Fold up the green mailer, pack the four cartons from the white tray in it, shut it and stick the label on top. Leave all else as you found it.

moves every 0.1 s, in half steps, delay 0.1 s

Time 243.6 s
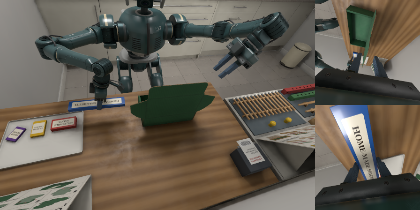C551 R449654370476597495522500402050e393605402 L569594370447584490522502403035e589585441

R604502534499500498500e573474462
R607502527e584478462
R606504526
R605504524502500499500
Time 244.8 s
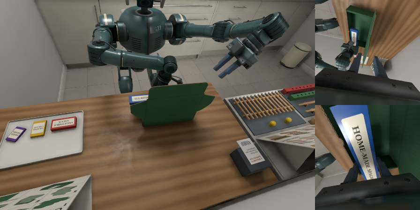C551 R516656386476597494522499402050e454598392 L569594370447584490522502403035e589584441

R577502519
R545500511
hold
hold
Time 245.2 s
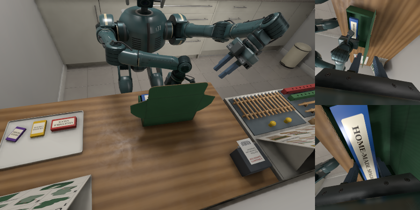C551 R527656389476597495522500402050e465599396 L569594370447584490522502403035e589584441

hold
R504524495500498500500
R508550493
R506562494
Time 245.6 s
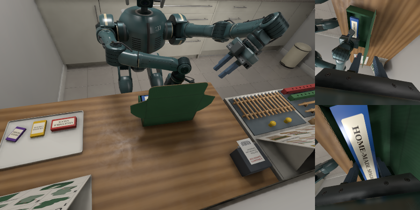C551 R528661388477597495523500403050e466602396 L569594370447584490522502403035e589584441

R502560499
R500558500
R500556500
R500546500
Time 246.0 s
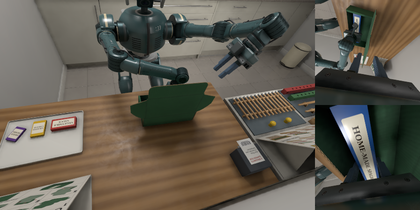C551 R528674387476597495523500403050e467609395 L569594370447584490522502403035e589584441

R501536502500500500511
R500518500
hold
hold
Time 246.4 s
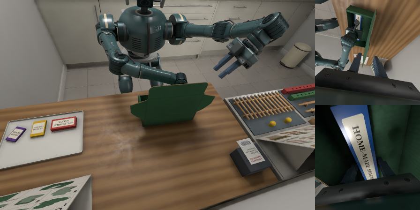C551 R528679388476597495523500403061e467611395 L569594370447584490522502403035e589584441

R500492500
R500454500
R498410501
R493390499
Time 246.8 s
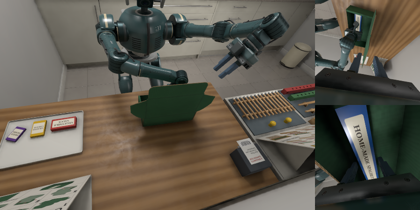C551 R528669388477597495523500403061e466606395 L569594370447584490522502403035e589584441

R482396496500498500540
R450426489500498500540
R418458480500500500540
R397486475498502501540
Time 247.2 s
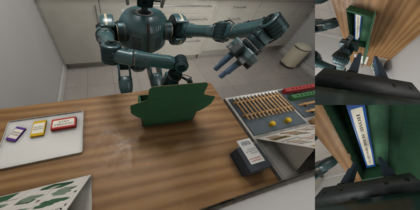C551 R518653385477597494523499403061e455597393 L569594370447584490522502403035e589584441

R391498474499500503540
R391502474501498502540
R391502474501500502537
R391502474
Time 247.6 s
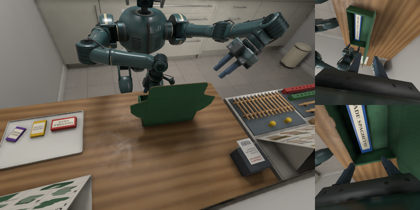C551 R495653380477597494524499403087e433597391 L569594370447584490522502403035e589584441

R391502474
R393504473498498501500e399500520
R392504471e404502526
R394502470e409508530
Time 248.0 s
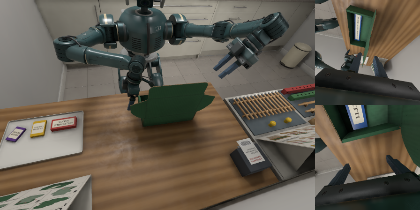C551 R471653375477597493524499403106e411598395 L569594370447584490522502403035e589584441

R394500465501500502500e414510534
R394500465501498502500e425506537
R394502465499498503500
R395502467
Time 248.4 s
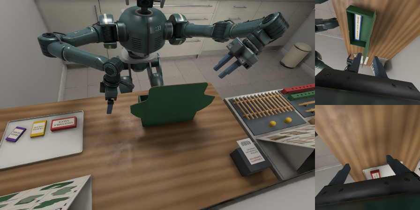C551 R449654368476597493525500403106e393600403 L569594370447584490522502403035e589584441

R394500465
R394500465
R394502465499498503500
R394502465
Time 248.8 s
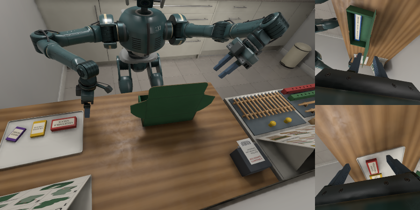C551 R426654360476597493526500403106e381603412 L569594370447584490522502403035e589584441

R394500465
R395500467
R395502467
R394502465498498501500e482502521
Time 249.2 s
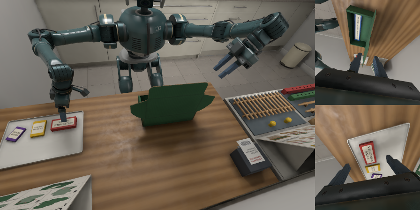C551 R403654353476597493527500404106e375606419 L569594370447584490522502403035e589584441

R394502465e486498519
R394500465
R402502468499500503500
R439500481
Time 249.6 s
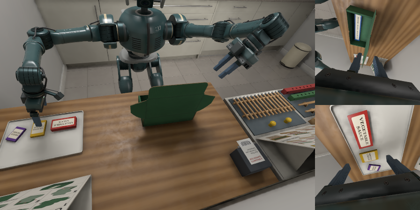C551 R381655346476597493527500404106e372606422 L569594370447584490522502403035e589584441

R480500493
hold
hold
hold
